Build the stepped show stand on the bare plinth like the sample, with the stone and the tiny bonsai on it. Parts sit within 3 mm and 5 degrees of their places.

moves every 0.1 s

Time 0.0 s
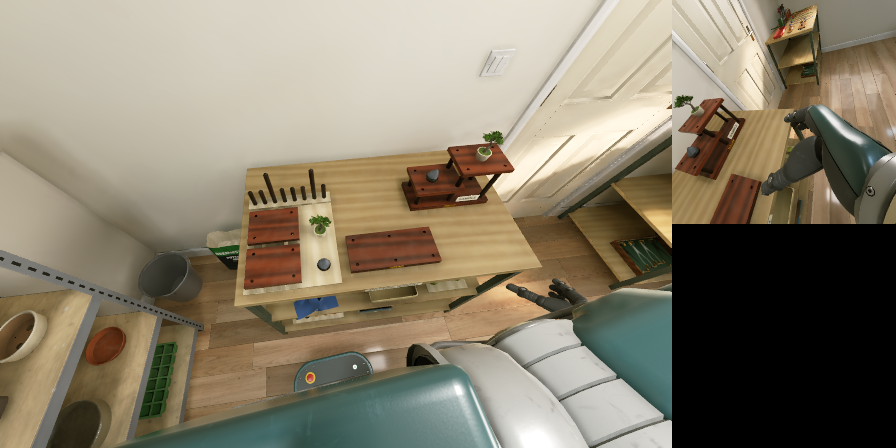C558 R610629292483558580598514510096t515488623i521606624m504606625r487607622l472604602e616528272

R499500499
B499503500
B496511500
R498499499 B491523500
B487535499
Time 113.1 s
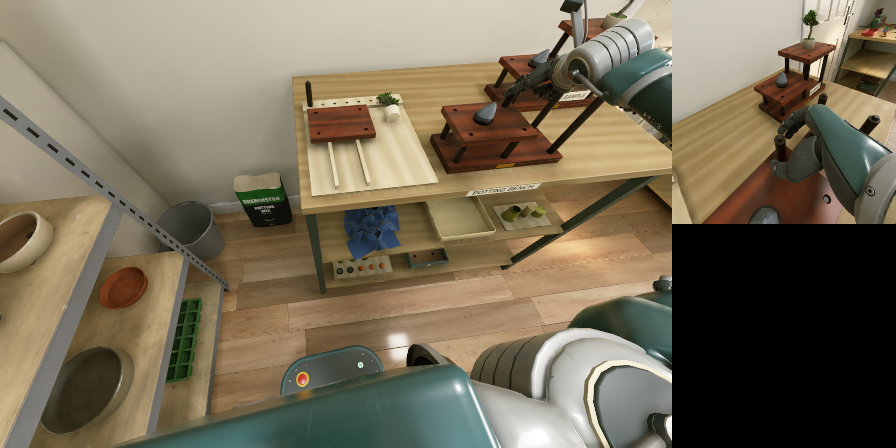C558 R610578397468578554584497554043t515518624i524575625m507576625r490541565l478540558e618549275

R504486490
R501476488
R493466491500499501500l501499501
R479464499500498501500
R464468508500496500500e491492518
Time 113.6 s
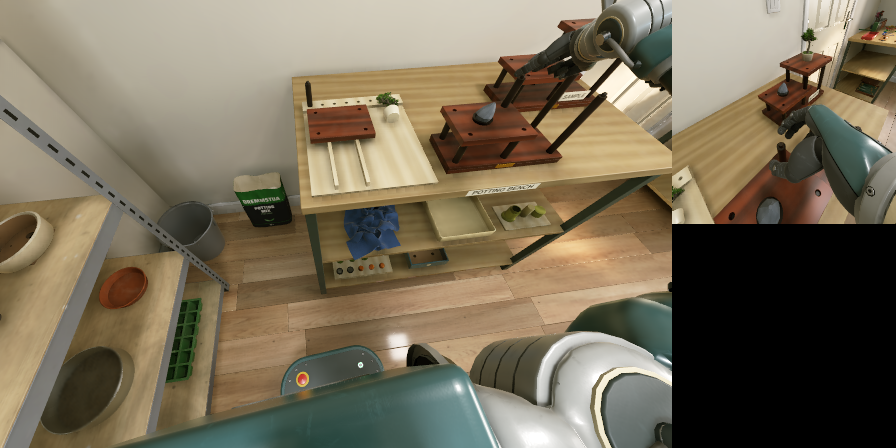C558 R605563395466577553583498556043t515518624i524575625m507576625r490541566l479539560e618548275

R454479513500495500500e490492522
R449490515500495501500e488493524
R447498514500495501500
R446499515501495501500
R446499515501494501500
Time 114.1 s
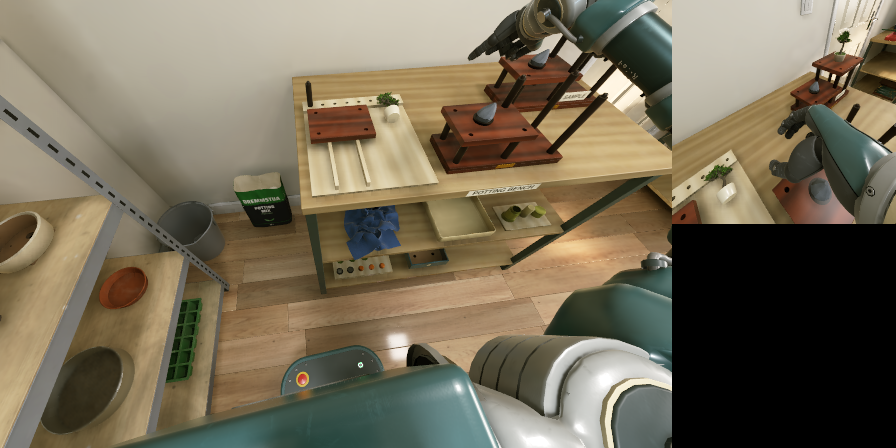C558 R578560403460577550577499563043t515518624i524575625m507576625r490541566l479539560e611545287

R446499515500494501500
R446499514500495500500
R446500515501495500500
R446500515501495501500
R446500515500494501500
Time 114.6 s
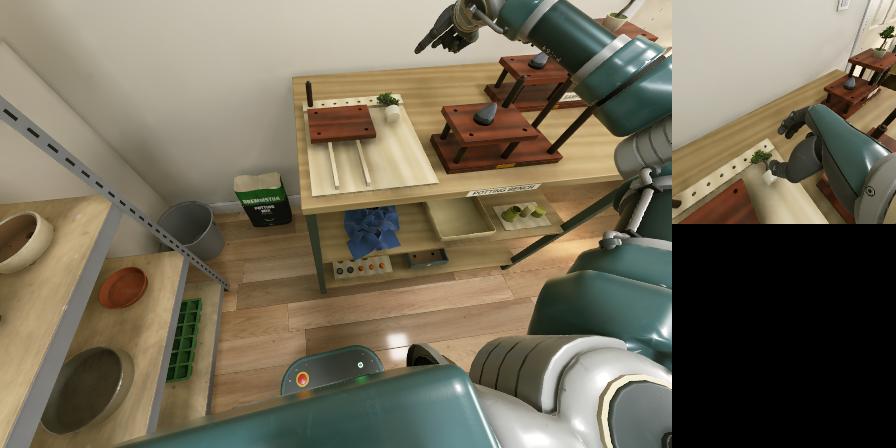C558 R550560411454576546571500571043t515518624i524575625m507576625r490541566l479539560e600544302

R447500514500494501500
R447501514501495501500
R447505515501495501500e468498524
R447510515501495500500
R449516514501495500500
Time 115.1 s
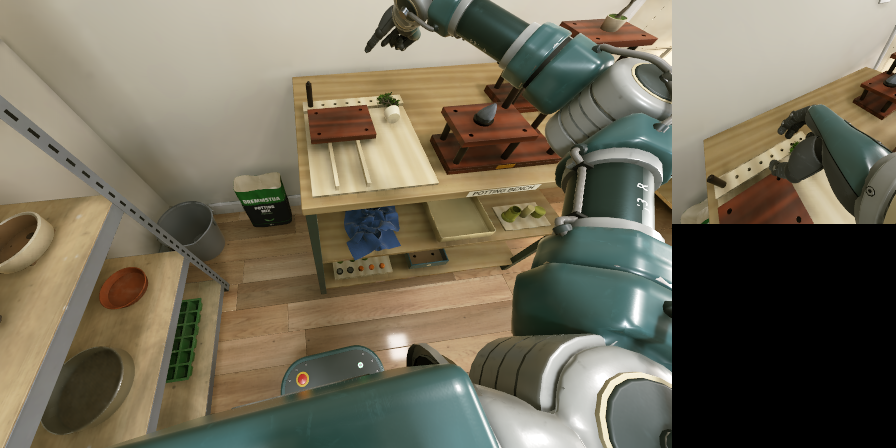C558 R522564419449576541563500577043t515518624i524575625m507576625r490541566l479539560e584543315

R451522513500495501500
R455527512500495501500
R457531511501496501500
R459535511501496501500
R460536510501496500500
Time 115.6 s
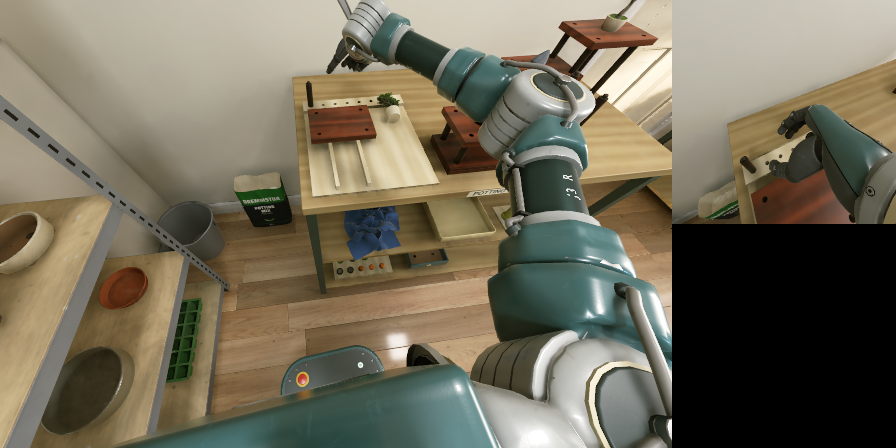C558 R499580426445575537556501583043t515518624i524575625m507576625r490541566l479539560e566549323

R462535510501497500500
R466533510501497500500
R473528509
R482521507
R489512504
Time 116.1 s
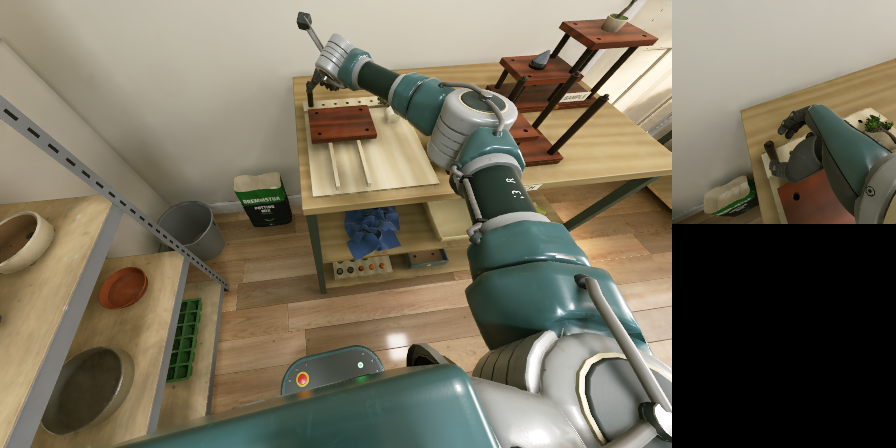C558 R485595432444575535554501584043t515518624i524575625m507576625r490541566l479539560e550557327

R496505501500500500500
hold
hold
hold
hold
R495504501t500503500i499497500m499497500
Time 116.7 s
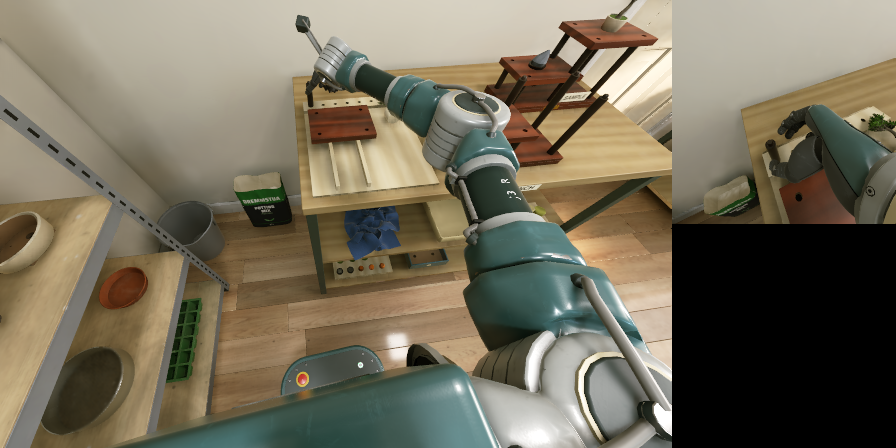C558 R484596432443575535554501584043t515518624i524575625m507576625r490541566l479539560e548558327

R491508503t500508500i499491500m499491500
R489511503t500512500i500488500m500488500
R491508502t500511500i500487500m500488500
R495505500t500510500i500494500m500495500
Rt500503500i500495500m500495500
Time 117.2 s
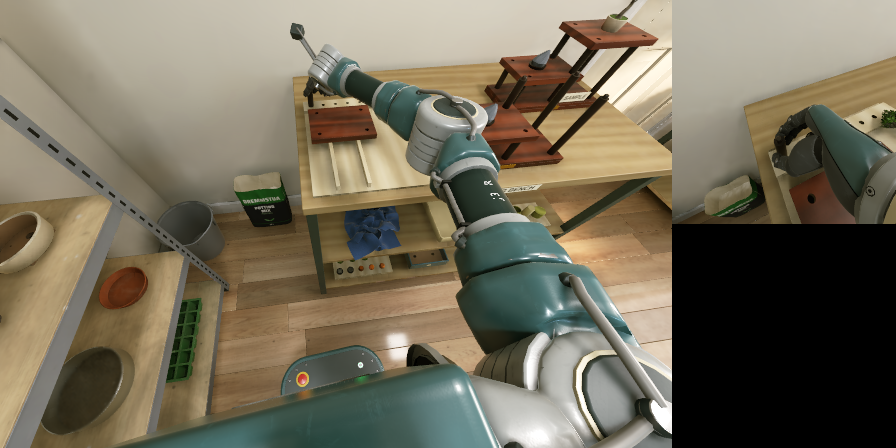C558 R480600434443575535554501584017t515531624i524561626m506563625r490541566l479539560e541560327

Rt500503500m500497500
Rt500501499i500498499m500498499
Rt500506498i499497499m500498499r500500498l500501498
Rt501508497i499496498m500498498r500500497l501500497
Rm500497499
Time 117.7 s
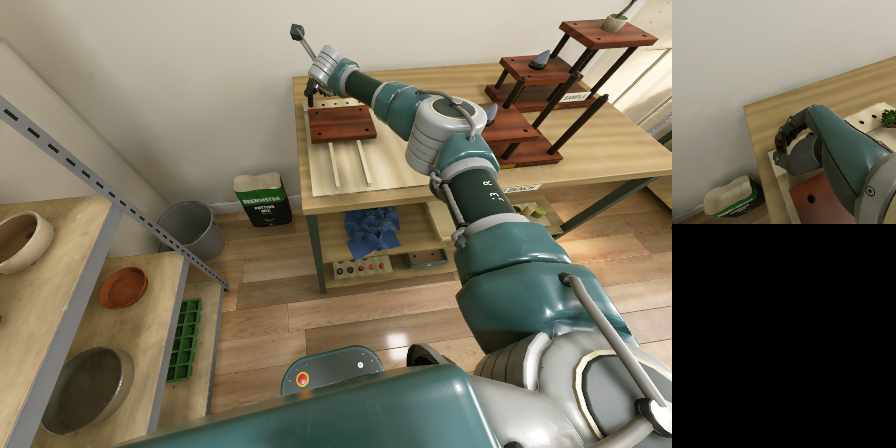C558 R480601434443575535554501584013t515533624i524559625m506561625r490541564l479539558e541560327

Rm500496499r500500497l501500497
Rr500500497
Rl500500498
Rr500500497l500500498
R499497498
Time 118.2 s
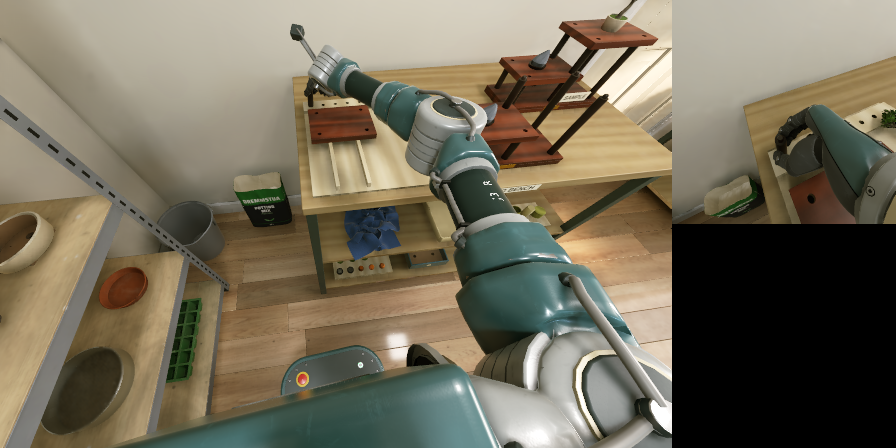C558 R480601434443575535554501584012t515533623i524559625m506561625r490540560l479539554e541560327

R499489498r500500497l500501498
R502478497
R512469493500501500500
R522463489500503500500r499501498l500501498
R530460485500504500500
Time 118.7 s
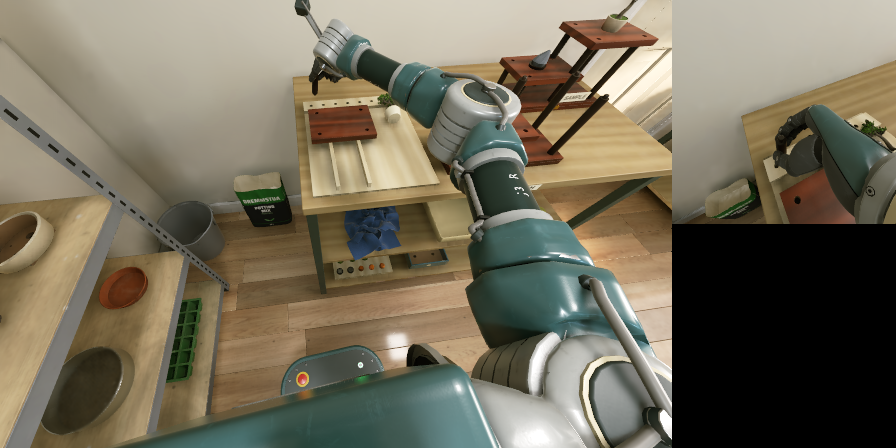C558 R487587431444574537556501583012t515533623i524559625m506561625r490541557l479541552e549554327

R533458483500504500500
R534459482500504500500t500507499r500502499l500501499
R534459482499503499500
R536462481499504499500
R539465480500504499500
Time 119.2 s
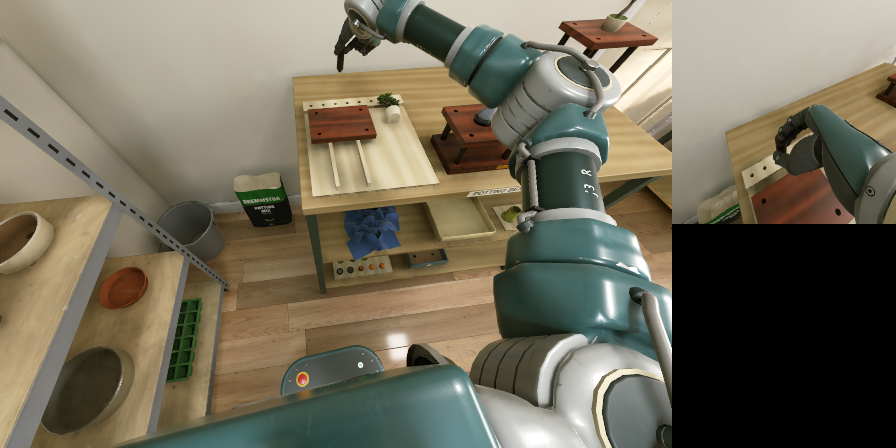C558 R506566422448575541562500578012t515533624i524559625m506561625r490543556l478542551e569544322

R542470479500505499500
R545474478499505500500
R546480477499505500500
R548485476500505499500
R549491476500506499500
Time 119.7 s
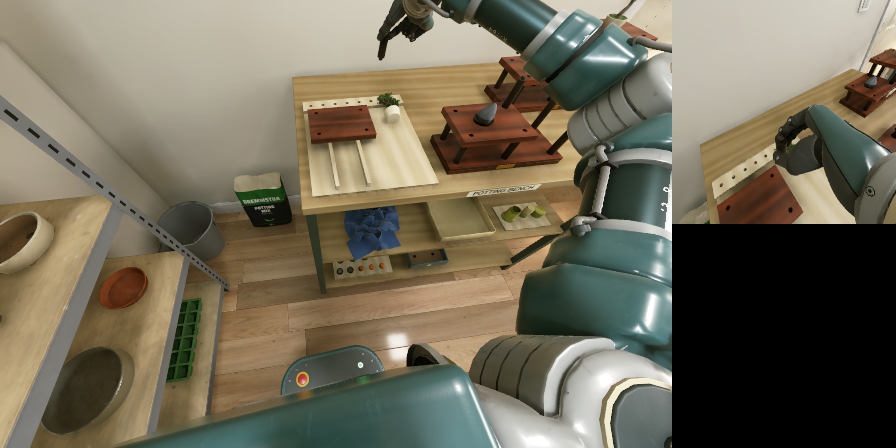C558 R531555411453576545569500572012t515533624i524559625m506561625r490543556l478542550e588541312

R549495476499506499500
R549498475499505499500
R549499475499505499500
R550499475500506500500
R550499476500506500500
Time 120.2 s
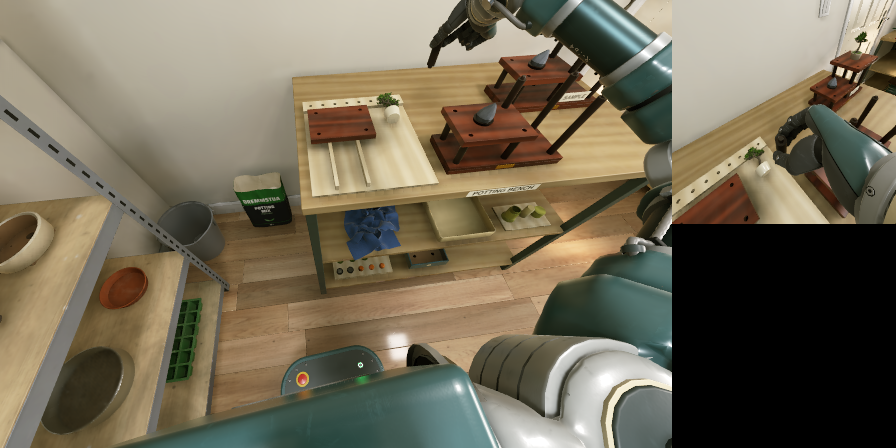C558 R558554399459576550577500564012t515533624i524559625m506561625r490543556l478542550e605543297

R550501475499506499500i500497500m499496498
R549502475499505499500
R549503476500505499500
R549505476500506499500
R549508476499506499500
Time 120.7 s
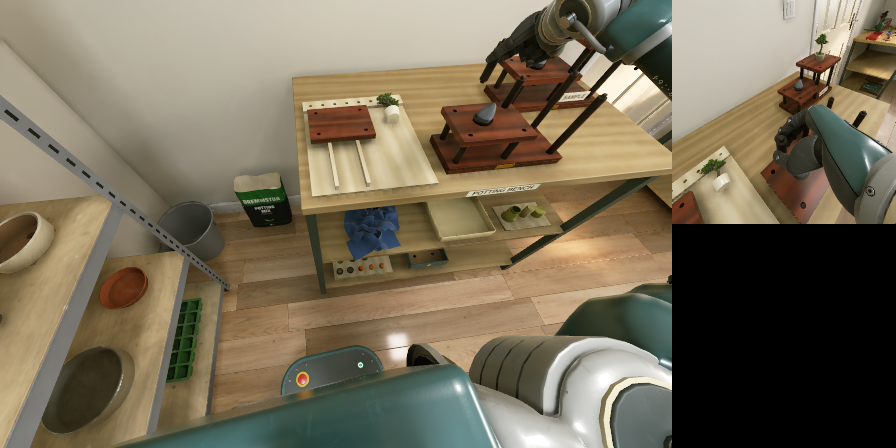C558 R585556386465577553583499556012t515533624i524559626m506561625r490543556l478542550e616546278

R548510475499506499500
R548512476499506499500
R547514476500505500500
R541518479500504500500
R533521483500504499500e506506474
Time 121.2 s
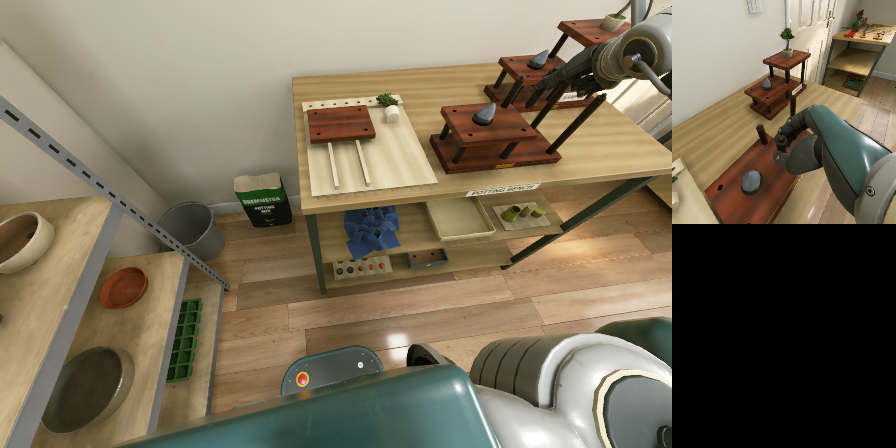C558 R609565375471578556588499548012t515533624i524559626m506561625r490543556l478542550e622549260

R519522490e504505484
R507520496e502503491
R500511498e502500497
Re501500499
R499499499
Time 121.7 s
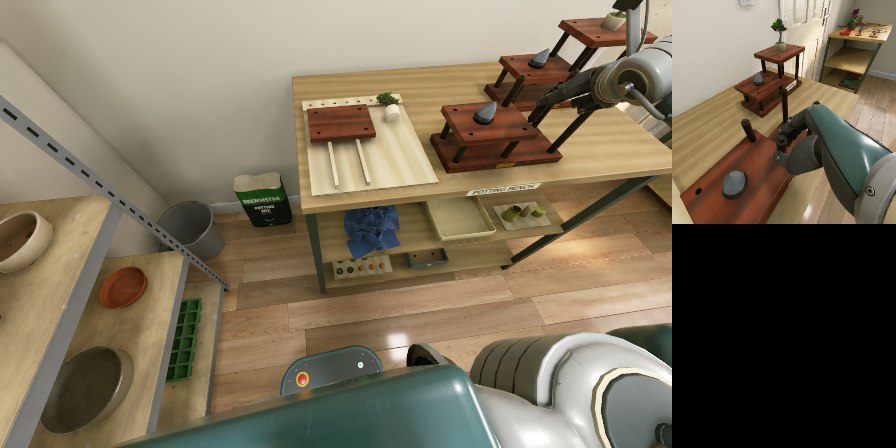C558 R613571374472578556588498547012t515533624i524559626m506561625r490543556l478542550e623549255

hold
R499500499
R499504498
R500508498
R500510498
R500509498
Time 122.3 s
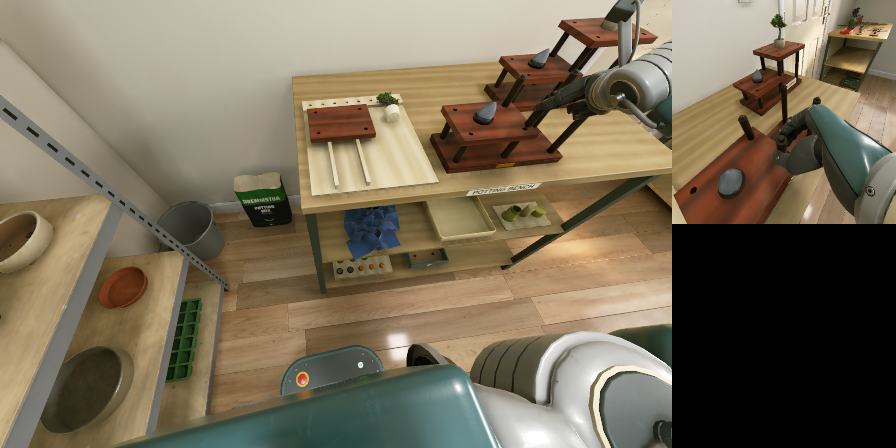C558 R613575374472578556588498547012t515533624i524559626m506561625r490543556l478542550e623549255

R499509498
R499508499
R499505499
hold
hold
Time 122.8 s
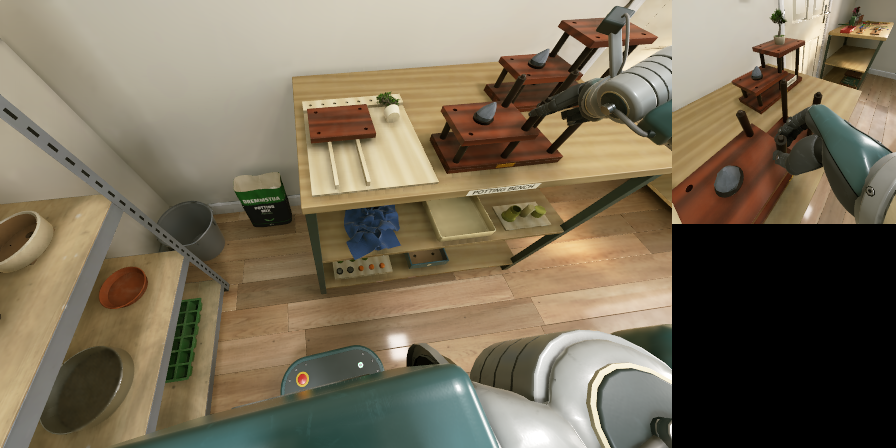C558 R613577374472578556588498547011t516533624i524559626m506561625r490543556l478542550e623549254

hold
Rt500503499i499499499m500498499
Rt499500500i500499500m500500501
Rt500499500i500501500m500501500
Rt500498500i500502500m500502500
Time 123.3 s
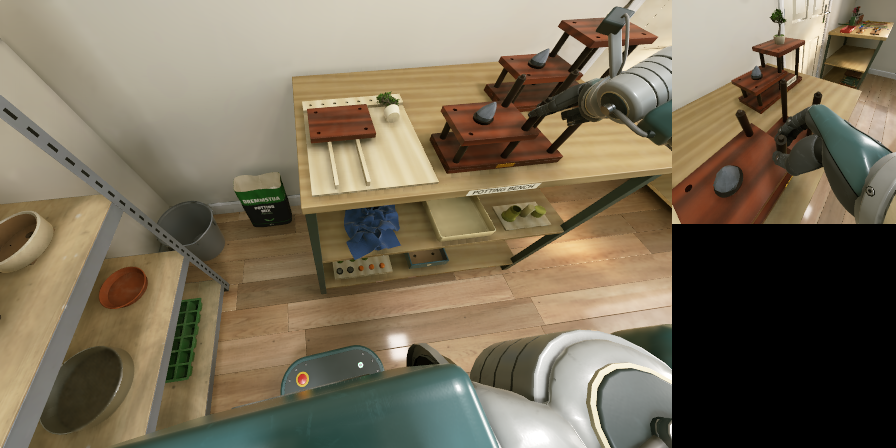C558 R613578374472578556588498547014t516532624i524560626m506562625r490543556l478542550e623549254

Rt500498500i500503500m500502500
Rt500497500i500503500m500503500
Rt500492500i500510500m500508500r500500503l500499503
Rt500487500i500514500m500513500r500499504
Rt500490500m501510500r500498507l501498506
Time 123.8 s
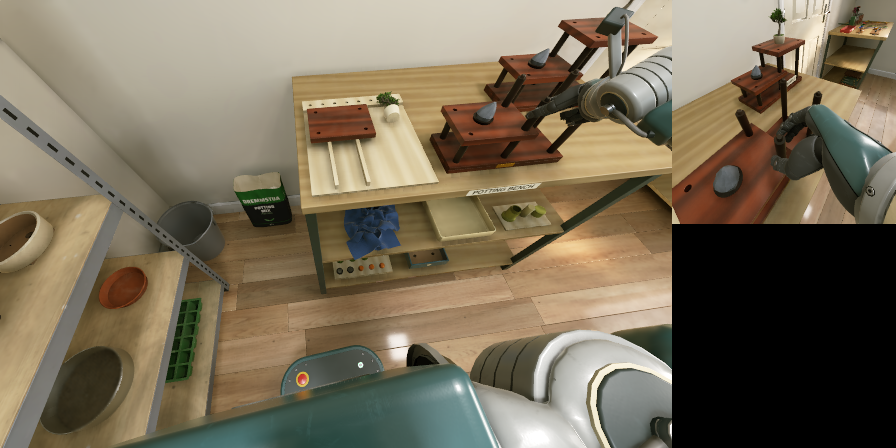C558 R613578374472578556588498547035t515522624i524572626m506572625r490542559l478541553e623549254

Rl500499503
Rt500498500r500500504
Rr500500502l500500502
Rr500500502
hold
R501494496r500500502l500500502
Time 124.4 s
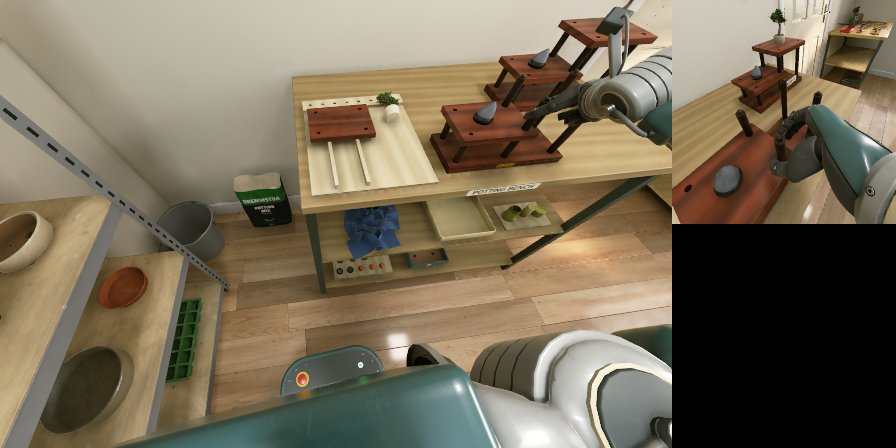C558 R613578373472578556588498547042t515518624i524576626m507575625r490541565l478540558e623549254

R505486491r500499501
R500483483500503502500
R487487473500507505500l501500501
R473493473499510507500l501499501
R464500483498513509500
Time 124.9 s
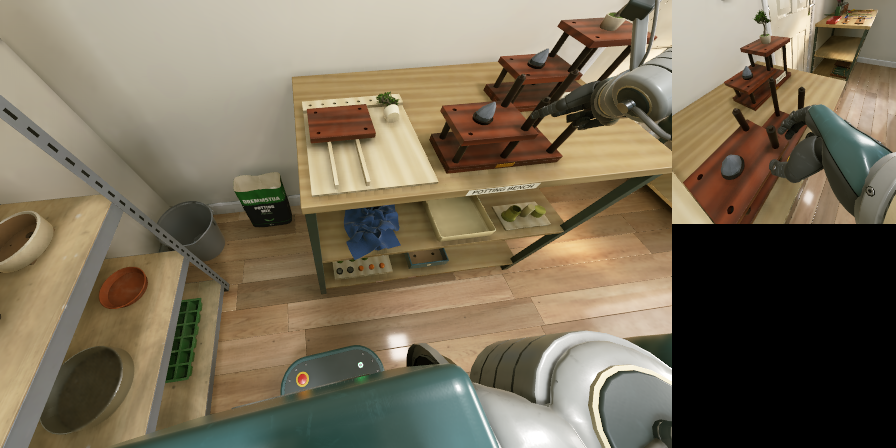C558 R607572364473576559593506536042t515518624i524576626m507575625r490540566l479539560e624549249

R459505495497515510500
R458507503497515511500
R458506505497515511500
R458505505497515511500
R459504505497515511500e488496539
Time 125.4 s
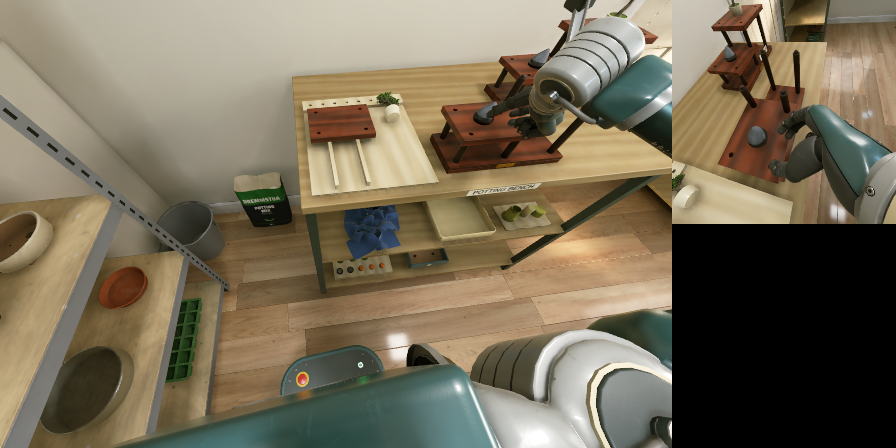C558 R586575365474574562596526509042t515518624i524576626m507575625r490540566l479539560e621549265

R459505505497515511500
R460505505498515511500
R459506504498515511500
R459505504497515511500
R459505505497515511500
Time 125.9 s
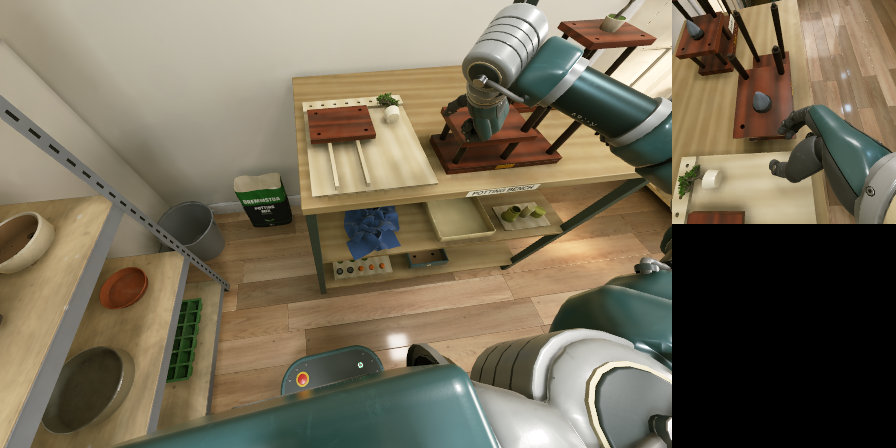C558 R565579368477572565587545481042t515518624i524576626m507575625r490540566l479539560e612549286

R460505505498516511500
R460505504498516511500
R460504504498515511500
R459505505498515511500
R460505505497515511500
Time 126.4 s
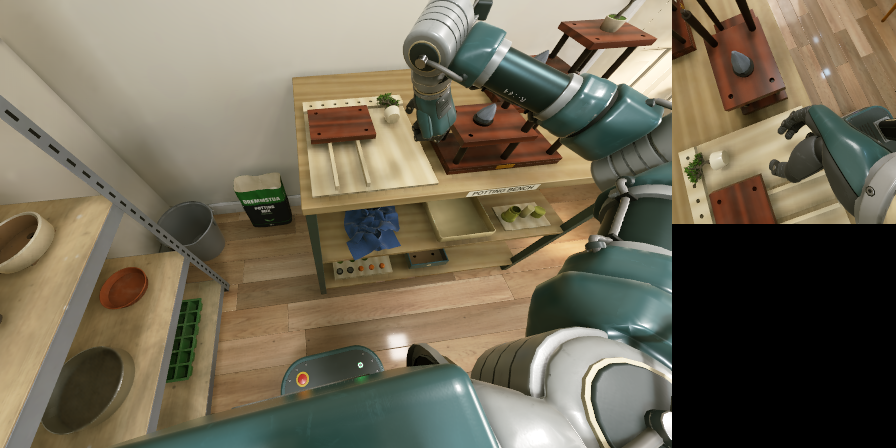C558 R544582371481571568567559456042t515518624i524576626m507575625r490540566l479539560e599550303

R460505505497515511500
R460504504498515511500
R459505504498515511500
R459505504498515511500
R460505505498515511500
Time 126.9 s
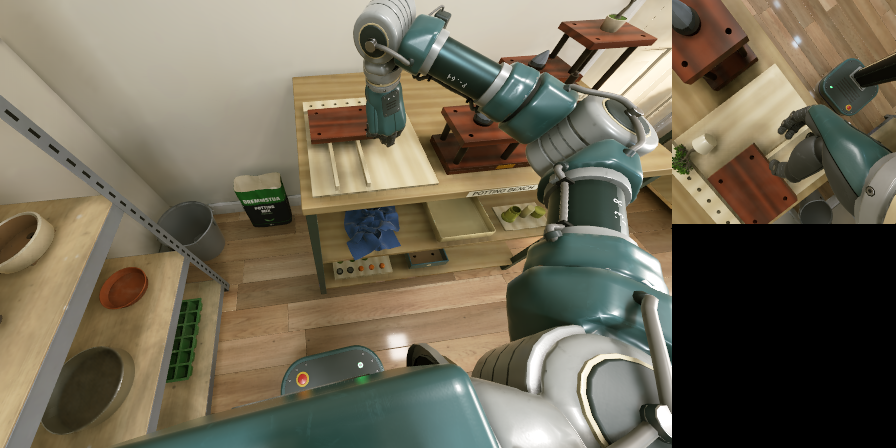C558 R523585374486572568539567437042t515518624i524576626m507575625r490540566l479539560e584553315

R461507508498515511500
R461510514498515511500
R466515521498513510500e477482512
R475521526499510508500
R487522523500507505500
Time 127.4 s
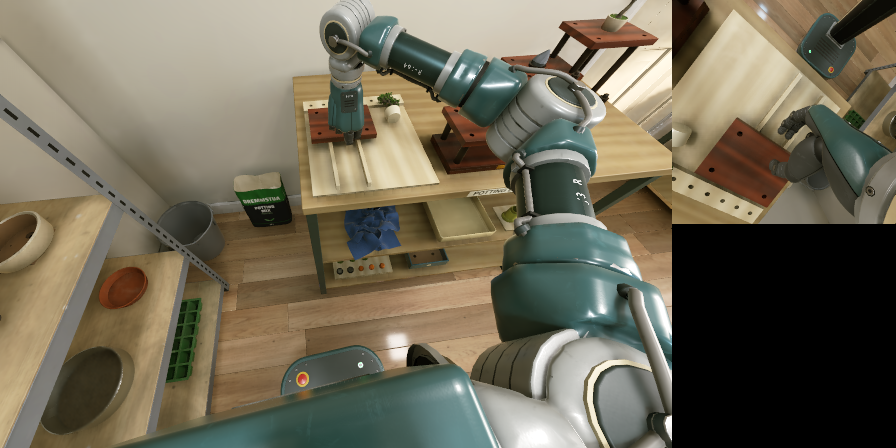C558 R507593384490573568511569428042t515518624i524576626m507575625r490540566l479539560e570550322

R494524514
R498516507
R499507501
hold
hold
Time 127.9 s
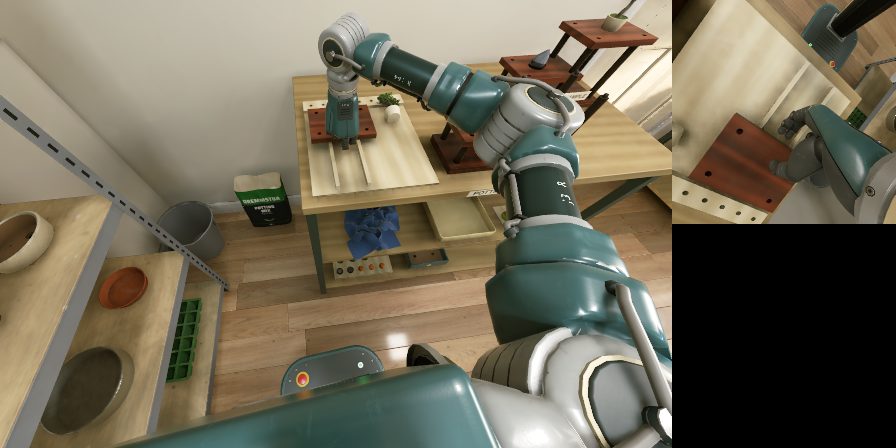C558 R506599387490572568510569428042t515518624i524576626m507575625r490540566l479539560e567554323

hold
R499507503
R499514507
R499517508
R499514507501500501500
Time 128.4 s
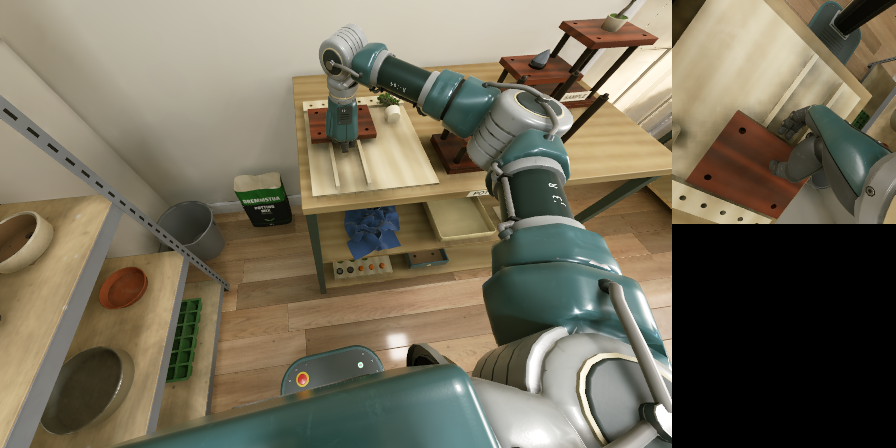C558 R506604391490572568509569428042t515518624i524576626m507575625r490540566l479539560e565556324

R498510506
R498506507
R497502508
R498500508
R498499509
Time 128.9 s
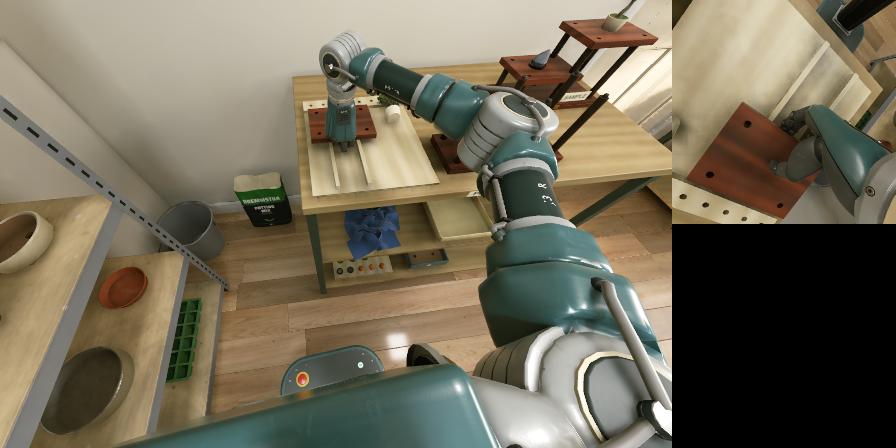C558 R505607395489572569509569428043t515518624i524576626m507576625r490540566l479539560e562557324

R498498508502500500500
R499496503508500501500i499499500
R500494498515500502500
R501493494518500502500i499498500
R500492494519500502500
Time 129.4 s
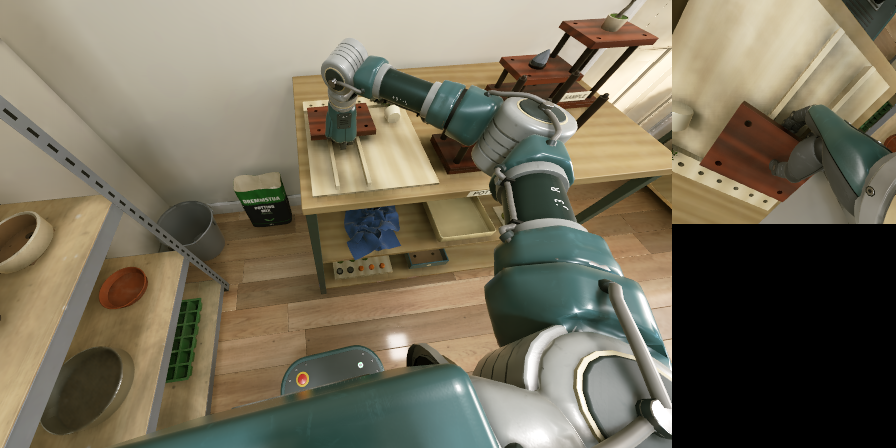C558 R505604397488556582507583445043t515518624i523577626m507576625r490540566l479539560e567558323

R499493494519500503500i500498499
R499493494519500503500i500498499
R499494495518500502500
R499494496515500502500
R499496497509500501500
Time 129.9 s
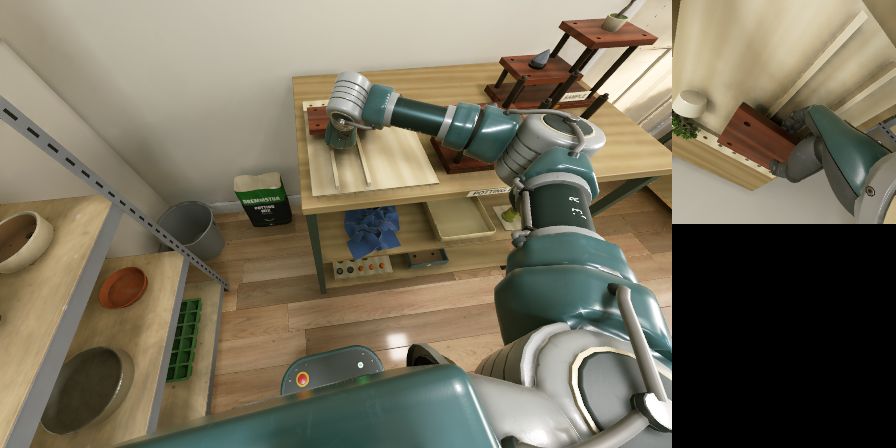C558 R505600395487527595503596473043t515518624i523576625m507576625r490540566l479539560e577560319

R500498498i500498500m499499500
hold
hold
Rt500503500i500500501
Rt500505500i500501500
Rm501500500
